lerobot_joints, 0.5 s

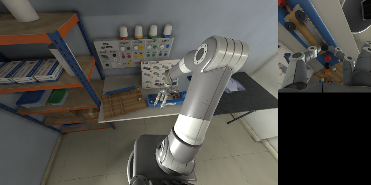R joints 20 30 15 117 -23 41 -157, 534 -60 950, 0 0 -100, -87 49 0, 22, tips 0 -24 176, 30 122 160, 0 21 178, -30 124 158. Torso joints 821. Base. Camera 15 158 1684, 61 1 -79, 2 -100 0
{"j1.pos": 20.2, "j2.pos": 29.5, "j3.pos": 15.2, "j4.pos": 116.6, "j5.pos": -23.4, "j6.pos": 41.0, "j7.pos": -157.4, "grip.pos": 14, "thumb_x.pos": 0.0, "thumb_y.pos": -24.0, "thumb_z.pos": 175.6, "index_x.pos": 30.3, "index_y.pos": 121.8, "index_z.pos": 159.7, "middle_x.pos": 0.0, "middle_y.pos": 21.3, "middle_z.pos": 178.2, "ring_x.pos": -30.3, "ring_y.pos": 124.0, "ring_z.pos": 157.7, "t1.pos": 821.5, "forward.pos": 0.0, "left.pos": 0.0, "turn_left.pos": 0.0}

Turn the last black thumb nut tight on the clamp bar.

{"j1.pos": 8.7, "j2.pos": 28.6, "j3.pos": 1.8, "j4.pos": 116.7, "j5.pos": -11.8, "j6.pos": 40.2, "j7.pos": -114.1, "grip.pos": 1, "thumb_x.pos": 0.0, "thumb_y.pos": -10.5, "thumb_z.pos": 170.6, "index_x.pos": 30.3, "index_y.pos": 111.9, "index_z.pos": 167.4, "middle_x.pos": 0.0, "middle_y.pos": 0.5, "middle_z.pos": 169.3, "ring_x.pos": -30.3, "ring_y.pos": 113.9, "ring_z.pos": 166.5, "t1.pos": 820.4, "forward.pos": 0.0, "left.pos": 0.0, "turn_left.pos": 0.0}
